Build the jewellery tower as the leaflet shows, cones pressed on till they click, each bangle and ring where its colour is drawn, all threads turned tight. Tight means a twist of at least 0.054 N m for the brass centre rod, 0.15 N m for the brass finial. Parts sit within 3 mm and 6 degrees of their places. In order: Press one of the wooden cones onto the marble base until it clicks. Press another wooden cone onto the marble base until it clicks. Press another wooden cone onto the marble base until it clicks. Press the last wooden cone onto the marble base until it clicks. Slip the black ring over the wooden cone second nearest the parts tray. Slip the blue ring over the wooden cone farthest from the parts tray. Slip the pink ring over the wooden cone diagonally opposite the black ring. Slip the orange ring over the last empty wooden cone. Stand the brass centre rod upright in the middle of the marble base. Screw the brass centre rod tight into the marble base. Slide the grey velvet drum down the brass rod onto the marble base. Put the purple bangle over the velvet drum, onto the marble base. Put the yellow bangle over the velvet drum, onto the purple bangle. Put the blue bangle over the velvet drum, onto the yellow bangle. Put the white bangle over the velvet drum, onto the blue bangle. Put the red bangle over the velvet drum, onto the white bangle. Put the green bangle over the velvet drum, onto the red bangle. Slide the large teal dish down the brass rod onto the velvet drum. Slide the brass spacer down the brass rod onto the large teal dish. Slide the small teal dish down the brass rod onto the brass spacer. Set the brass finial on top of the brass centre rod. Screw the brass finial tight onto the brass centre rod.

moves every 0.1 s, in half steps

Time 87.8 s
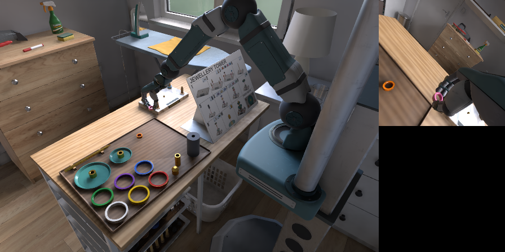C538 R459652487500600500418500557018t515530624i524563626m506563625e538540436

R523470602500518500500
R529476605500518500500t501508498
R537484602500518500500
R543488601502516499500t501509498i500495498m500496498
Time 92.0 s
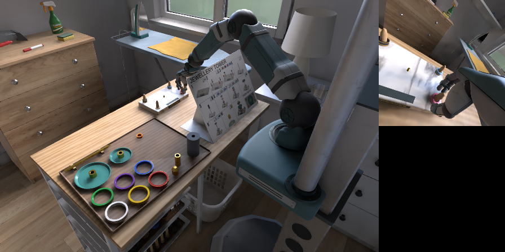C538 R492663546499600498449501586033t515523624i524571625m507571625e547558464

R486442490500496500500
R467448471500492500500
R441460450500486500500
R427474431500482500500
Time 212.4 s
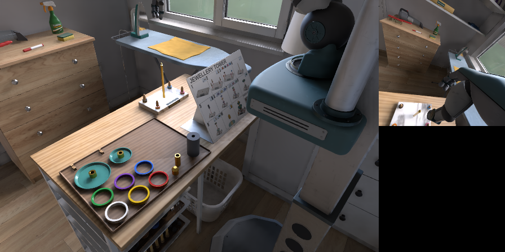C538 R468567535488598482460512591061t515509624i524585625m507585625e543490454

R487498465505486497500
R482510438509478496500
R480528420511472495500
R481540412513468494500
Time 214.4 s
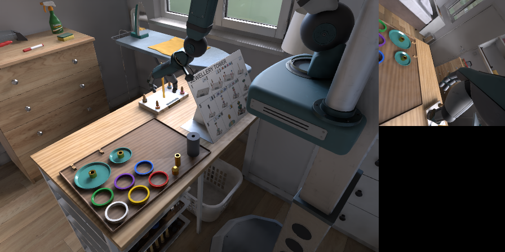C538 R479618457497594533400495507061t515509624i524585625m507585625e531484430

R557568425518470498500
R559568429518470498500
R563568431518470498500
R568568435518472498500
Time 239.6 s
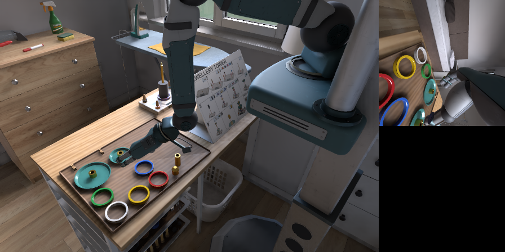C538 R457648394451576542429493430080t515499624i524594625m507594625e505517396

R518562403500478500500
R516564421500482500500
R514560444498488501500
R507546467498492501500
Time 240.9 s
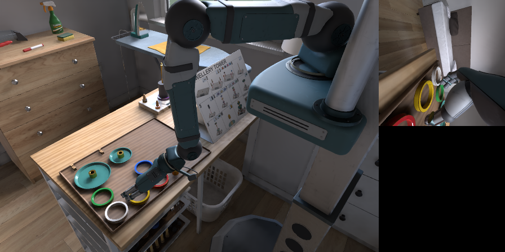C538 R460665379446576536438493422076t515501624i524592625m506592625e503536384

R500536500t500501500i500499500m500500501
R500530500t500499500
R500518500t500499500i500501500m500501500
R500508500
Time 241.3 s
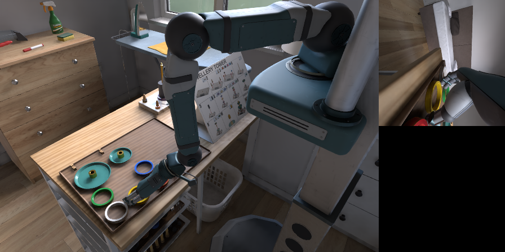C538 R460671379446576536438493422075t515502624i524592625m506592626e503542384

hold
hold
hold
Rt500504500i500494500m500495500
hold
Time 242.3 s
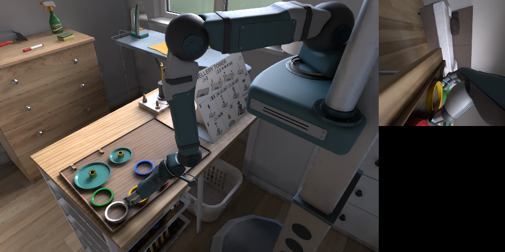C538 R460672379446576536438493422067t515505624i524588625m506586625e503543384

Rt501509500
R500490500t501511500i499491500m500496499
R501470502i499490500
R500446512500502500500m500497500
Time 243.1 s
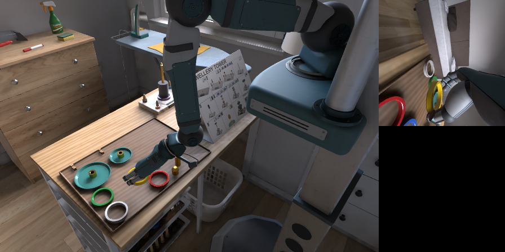C538 R461653387449576539432493427064t515507624i524588625m506583625e504524390

R503434593500522500500
R504442599500522500500t501508500
R504448602502522499500i499493500
R503452605502524499500t502508500
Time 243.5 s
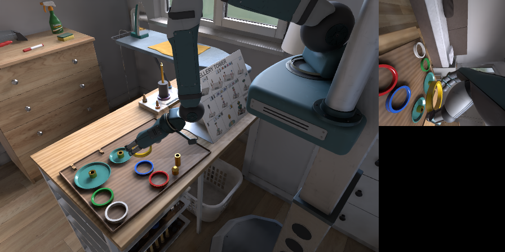C538 R462640407456576547422493438064t515507624i524588625m506583625e507511403

R504454607500524500500
R505458608500524500500
R505460611500524500500
R505462611500524500500
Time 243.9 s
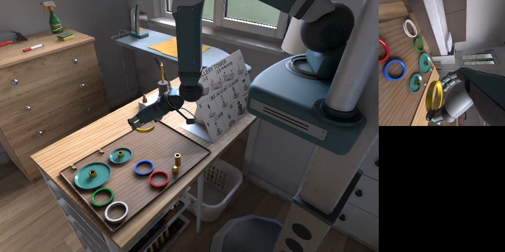C538 R462631428465577554412493452064t516506624i524588625m506583625e512503415

R506464613501524502500
R506466613501524502500
R506468613500524500500
R506468613502522499500
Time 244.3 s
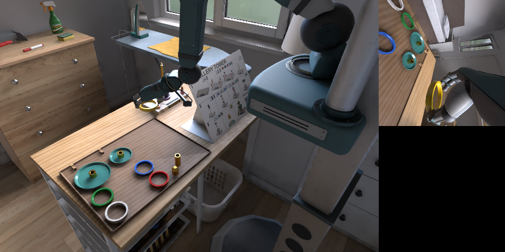C538 R463624451474576559406492468064t516506624i524588625m506583625e518497427

R506472613502522499500
R506472613500522500500
R507474614500522500500
R507476614500520500500t500507500
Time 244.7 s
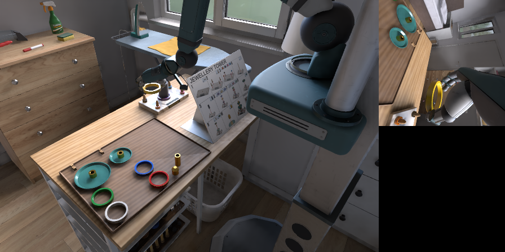C538 R464619474484577562402493483064t516506624i524588625m506583625e525494436

R506478613500520500500
R508478612500518500500
R509480613502518499500
R507482614503516501500
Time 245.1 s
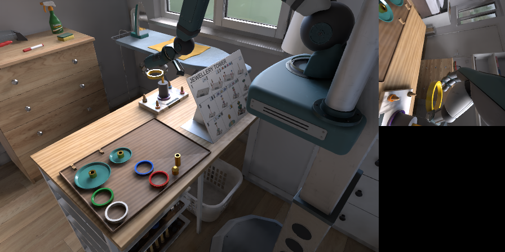C538 R465614497493577564400493496064t515506624i524588625m506583625e530495444

R507486614501516502500
R506488613500516500500
R506490613500516500500
R507498603500514500500
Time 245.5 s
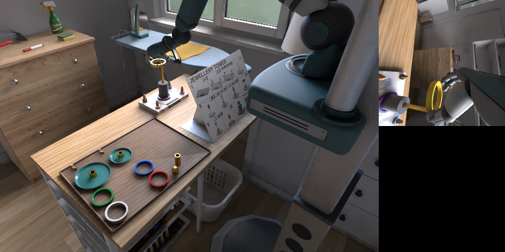C538 R466612521500577564401493508064t515506624i524588625m506583625e533499453

R507504588501510502500
R504510562503508501500
R503512534
R501510513500502500500
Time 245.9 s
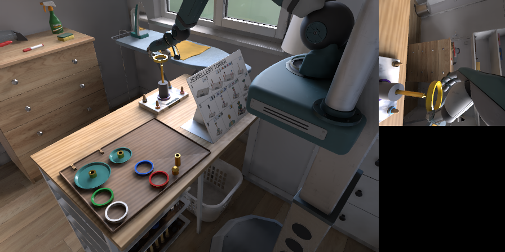C538 R467614534503576565401493514064t515506624i524588625m506583625e533505458

hold
hold
hold
R500520500
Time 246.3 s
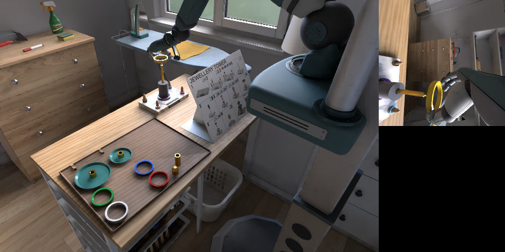C538 R467614535504576564401493514064t515506624i524588625m506583625e533506459

R500544500
R500576500
R500594500501500502500
R502608499
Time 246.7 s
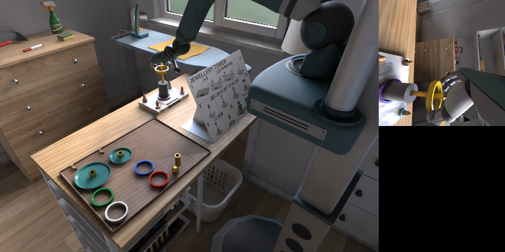C538 R467631535504576565401492514064t515506624i524588625m506583625e530517462

R502612499
R499614498
R499612498
R499598498
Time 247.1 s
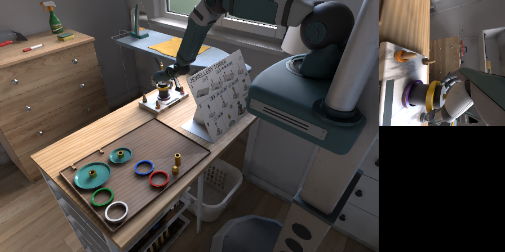C538 R468654535504576564401492515064t515506624i524588625m506583625e528537465

R499578498
R499552498
R499530498
R499512498
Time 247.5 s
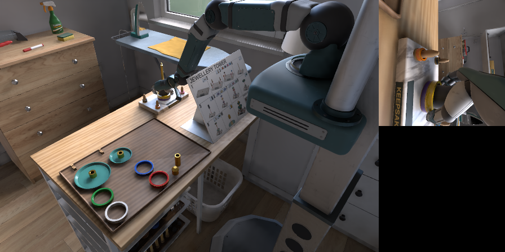C538 R468664535503576565401492514064t515506624i524588625m506583625e528550465

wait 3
Rt501504500i499496500
Rt501500500i500500501m500501500
Rt500498500i500502500m500502500
Rt500496500i500504500m500505500
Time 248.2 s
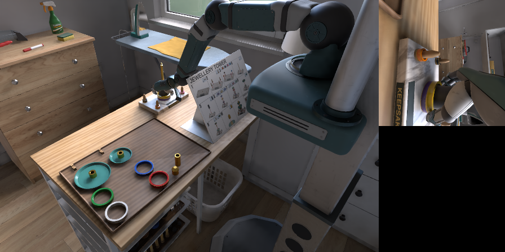C538 R467664535503576565401492514066t515505624i524590626m506583625e528550465

Rt500491500i500508499m500512500
Rt500493500i500506500
Rt500497500i500503500
Ri500499500
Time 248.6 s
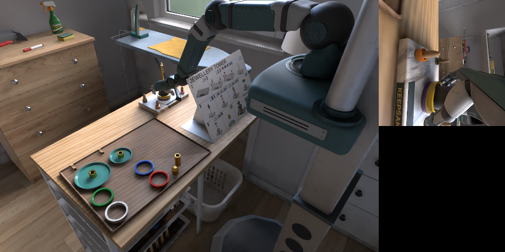C538 R467664535503576565401492514083t515497624i524597625m506595625e528550465

R500488500i500499500
R500470500
R500442500
R500418500
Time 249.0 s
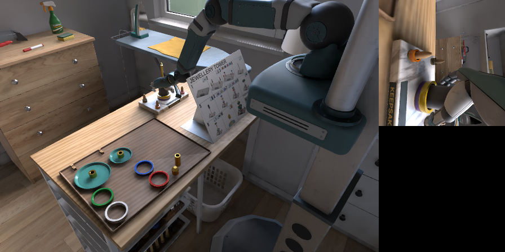C538 R467658535503576565401492514082t515498624i524596625m506595625e528544465

R500400500
R501392502
R501390502
R501388502
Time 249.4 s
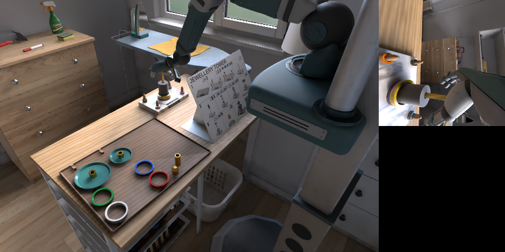C538 R467636535503576565401492514082t515498624i524596625m506595625e529524463

R500398496
R495416489499498498500
R486444464499494498500
R475472431500490500500
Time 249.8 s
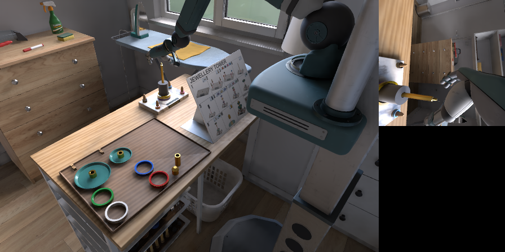C538 R466619531502576565401492512082t515498624i524596625m506595625e531509458

R468494406500486500500
R466504396500484500500
R468510392500482500500
R473516391499482498500
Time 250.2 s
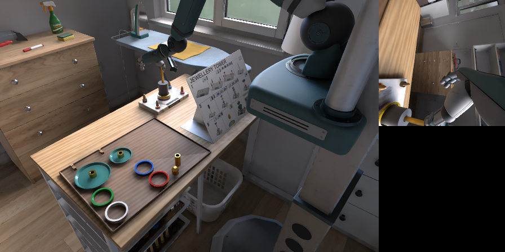C538 R459619511494576565400492501082t515498624i524596625m506595625e527504450

R476520389499482498500
R479522390500482500500
R482524388500482500500
R485526388500482500500
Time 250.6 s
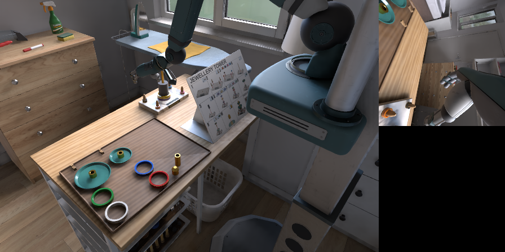C538 R455623488486576563401493488082t515498624i524596625m506595625e522503442

R488526389500480500500
R491528389500480500500
R493532390499480498500
R498534390499480498500
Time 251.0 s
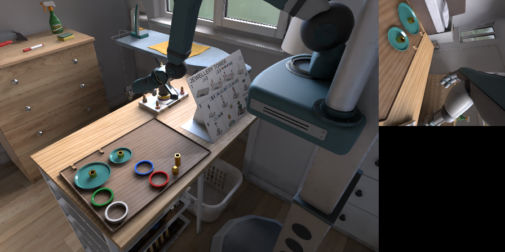C538 R453629465478576561404493474082t515498624i524596625m506595625e516504433

R500536388500480500500
R502538389498480501500
R506542391500480500500
R507542393500478500500
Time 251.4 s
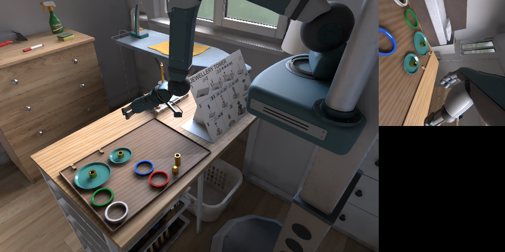C538 R454637443469576557408493460082t515498624i524596625m506595625e510509423

R511546395500478500500
R515550398500480500500
R515558402500480500500
R516566407500480500500
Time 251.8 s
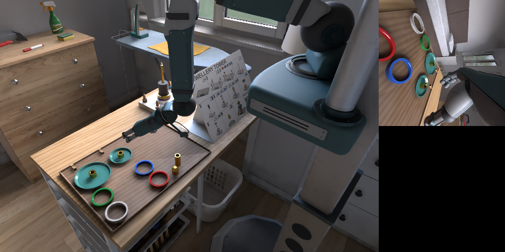C538 R457647422461576552415493447082t515498624i524596625m506595625e505519412

R517568420499484498500
R514566441497488499500
R511554465498492501500
R505536482
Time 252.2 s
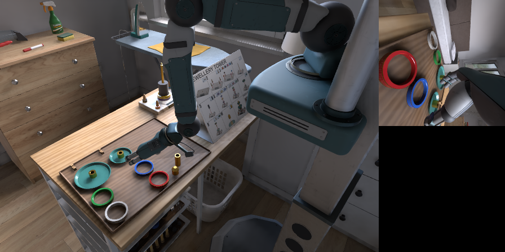C538 R460661410457576548421493440082t515498624i524596625m506595625e501532405

R502518492
hold
hold
hold
R500500500
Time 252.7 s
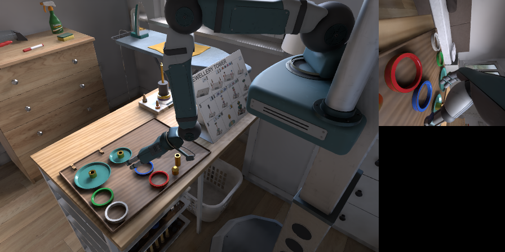C538 R460663409456576548421493439082t515498624i524596625m506595625e501534404

R500506500
R498518501
R499528503
R501534502
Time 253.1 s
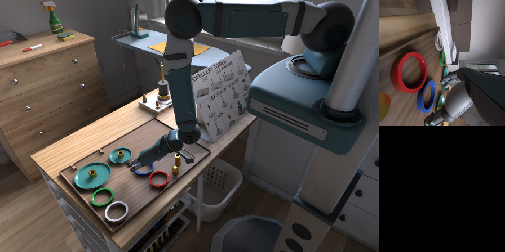C538 R460667409456576548421493439082t515498624i524596625m506595625e501537404

R500532500
R500524500
R500514500
hold
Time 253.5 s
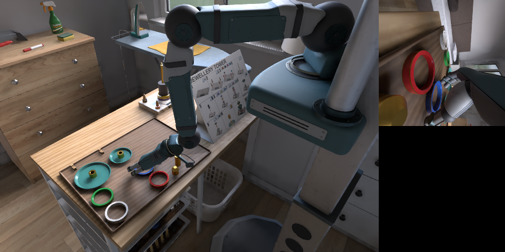C538 R460672409456576548421493439082t515498624i524596625m506595625e501543404

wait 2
R502500499t500510500i500494500m500495500
hold
Rt500504500i500494500m500495500
Rt500503500i500494500m500495500
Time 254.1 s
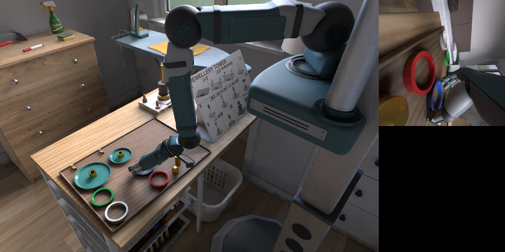C538 R460672409456576548421493439069t515506624i524590625m506590625e501543404

Rt500499500i500499500m500499500
Rt501505500i500498500m500499500
Rt501510500i499497501m500498500
Rt501512500i499495501m500496500
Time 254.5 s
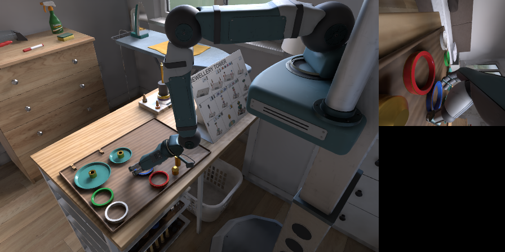C538 R460672409456576548421493439067t515507624i524590625m506588625e501543404

R500490500
R498472501i500490500m500497500
R497446509500502500500m500498500
R492422524500506500500t500509500
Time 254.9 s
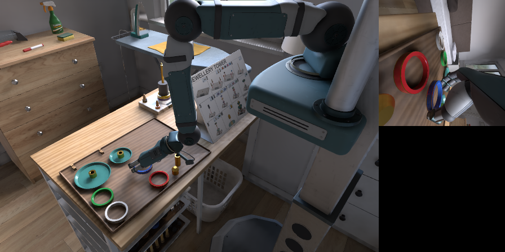C538 R459666410456576548421493440064t515508625i524590625m506584625e501537405

R489412543500510500500
R485414562500512500500
R484422575502516499500
R483428585500518500500t502511499
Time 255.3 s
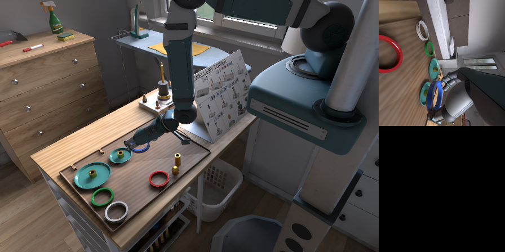C538 R457649421461576551416493446063t514508625i525590625m506584625e504520411

R486436592500520500500
R487440599500520500500
R488446600500520500500
R491450601500520500500t501508500i498493500
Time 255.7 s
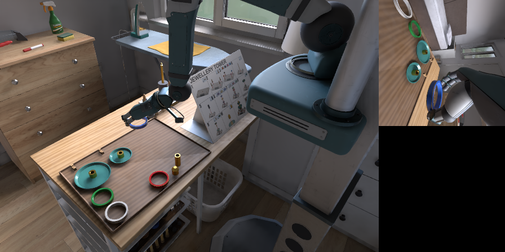C538 R454636440468577556409493459063t515508624i525590625m506584625e510509421

R495452603502520499500t501506500m500500499
R497454606502520499500t501505500i499494500m500501500
R500458607501520502500
R503462608501520502500t501507500i500493500
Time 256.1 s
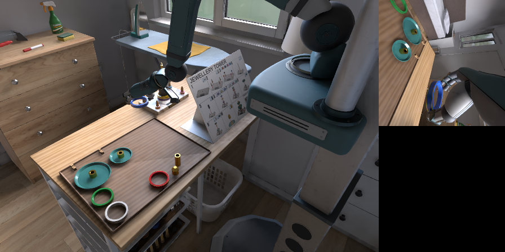C538 R453627461476576560404493472065t515508624i524590625m506585625e517502431

R505464608500518500500t501508500m500499500
R507464607500518500500
R510466608500518500500
R515470609500518500500t501507500
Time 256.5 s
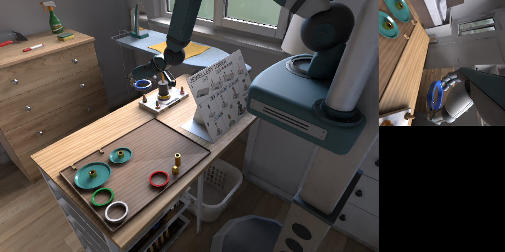C538 R454620483485576563401493485064t515508624i524590625m506584625e523499439

R518472610500518500500
R520474609500518500500t501506500i499494500m500501500
R523476609500518500500
R525480610502518499500t501505500
